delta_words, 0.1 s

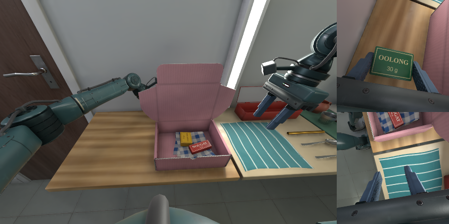R 288 239 273, -21 98 -2, -8 0 100, 46. L -16 365 474, 64 77 7, 14 -3 -99, 75. Base. Camera 423, 0 61 79, 100 0 0

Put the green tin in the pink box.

R right 0 L left 58 up 10 away 6 tipaway 0 close 3 B500500500
